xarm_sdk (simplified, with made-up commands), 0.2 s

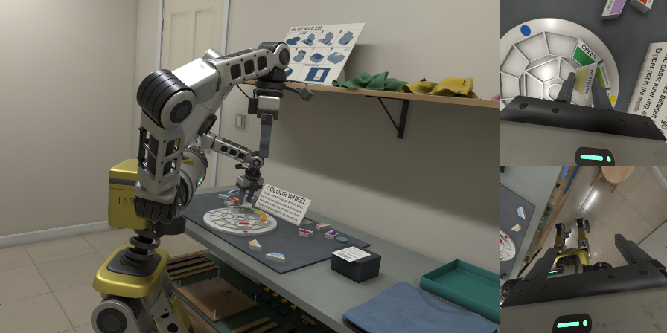R 283 -190 450, 0 0 -100, 0 -100 0, 110. L 234 595 82, -17 22 -96, 79 61 0, 32. Base. Camera 268 -1121 598, -1 98 -20, 100 3 9
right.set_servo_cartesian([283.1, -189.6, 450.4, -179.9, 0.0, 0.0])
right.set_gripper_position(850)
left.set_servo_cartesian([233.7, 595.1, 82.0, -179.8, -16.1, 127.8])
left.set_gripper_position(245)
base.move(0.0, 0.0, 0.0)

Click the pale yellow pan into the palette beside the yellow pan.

right.set_servo_cartesian([283.2, -189.6, 450.3, -179.9, 0.0, 0.0])
left.set_servo_cartesian([260.4, 563.9, 79.0, -179.8, -16.1, 130.8])
left.set_gripper_position(170)
base.move(-0.1, 0.0, 0.0)
